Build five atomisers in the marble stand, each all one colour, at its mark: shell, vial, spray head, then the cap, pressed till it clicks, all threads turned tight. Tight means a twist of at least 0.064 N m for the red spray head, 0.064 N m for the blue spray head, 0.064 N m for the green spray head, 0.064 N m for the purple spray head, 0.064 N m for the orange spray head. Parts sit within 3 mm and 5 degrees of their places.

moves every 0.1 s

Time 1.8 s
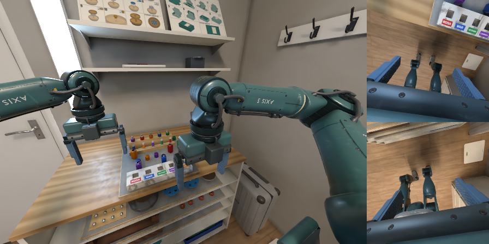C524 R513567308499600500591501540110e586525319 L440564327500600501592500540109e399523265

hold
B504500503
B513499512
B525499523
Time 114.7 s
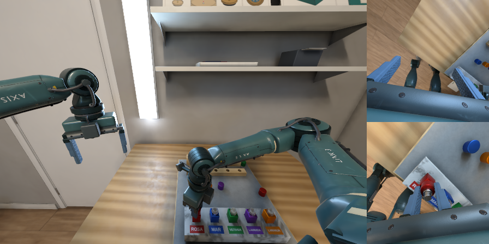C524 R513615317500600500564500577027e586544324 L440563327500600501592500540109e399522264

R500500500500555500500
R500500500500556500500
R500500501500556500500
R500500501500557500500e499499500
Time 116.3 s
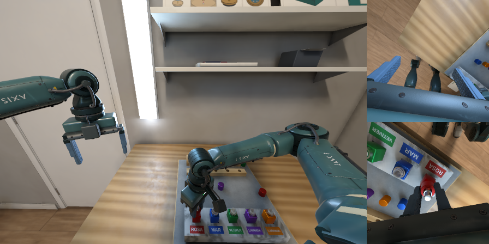C524 R512615317499600501425500434028e586548323 L440564327500600501592500540109e399522264

R500500500500529500500
R500500500500529500500
R500500501500529500500
R500500501500527500500
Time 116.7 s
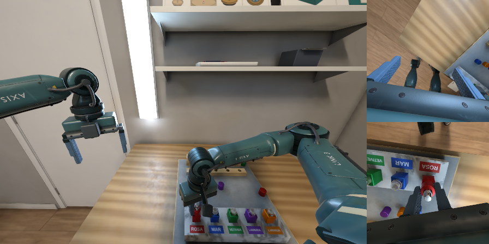C524 R512615317500600501404500472028e586548323 L440563327500600501592500540109e399522264

R500500500500517500500
hold
hold
R500500500500500500513
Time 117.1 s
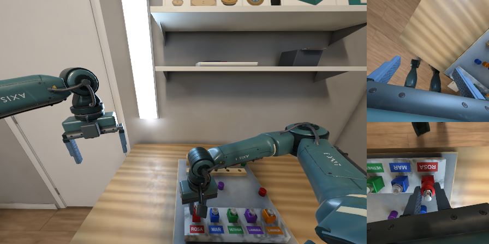C524 R512615317500600501402500481027e586548323 L440563327500600501592500540109e399522264

hold
hold
hold
R500499500
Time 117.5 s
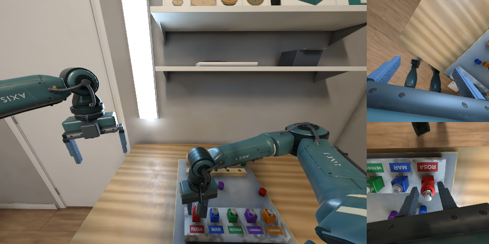C524 R512615317500600501402500481040e586548323 L440563327500600501592500540109e399522264

R500493500
R500485500
R500478500e501488499
R502475502500497500500e505485497
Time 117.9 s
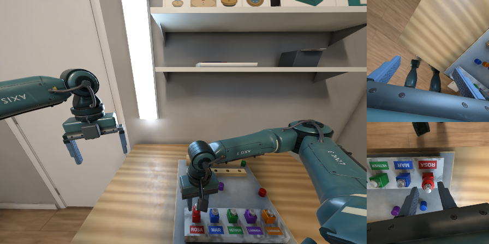C524 R513608317499600501402500481040e587546323 L440564327500600501592500540109e399523264

R508473512500484500500
R515474523500469500500
R520480533500462500500
R524489539500459499500
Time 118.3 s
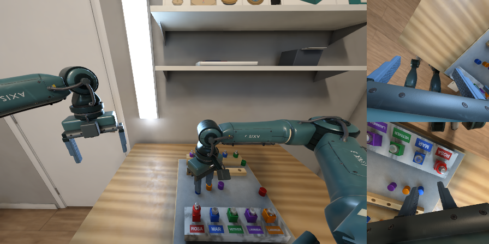C524 R518597326499600501417499445040e593541319 L440562327500600501592500540109e399522264

R526494541500458499500
R526496541500458500500
R526498542500458500500e509499493
R526500542501458500500
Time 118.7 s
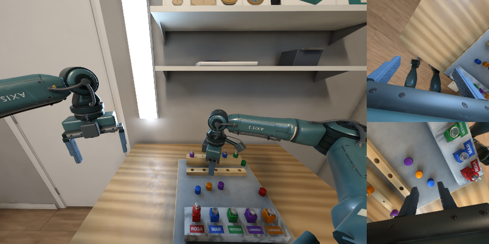C524 R532595347499600500473499404040e599543315 L440563327500600501592500540109e399522264

R526500542501458500500
R526500541501458499500
R526500542501457499500
R526500542500457500500
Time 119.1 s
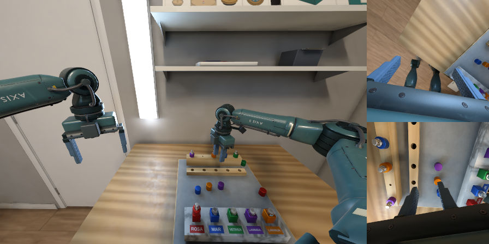C524 R544595365499600500536500407040e600543314 L440563327500600501592500540109e399522264

R526500541500458500500
R526501542501458499500
R526504541501458499500e486499510
R525507540501458500500e483499512
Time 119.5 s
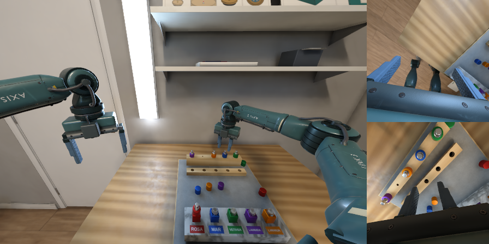C524 R556597383499600500584501446040e595544318 L440563327500600501592500540109e399522264

R521515536501460500500
R517521529501464500500
R511522518500471499500
R504519508501480499500
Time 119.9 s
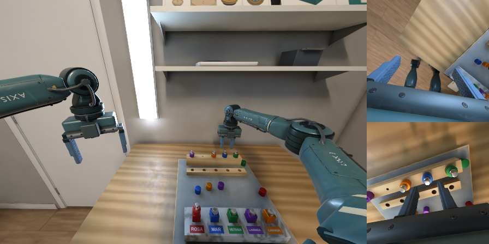C524 R563605394499600500600501492040e587547323 L440563327500600501592500540109e399522264

R500511503501489500500
hold
hold
hold
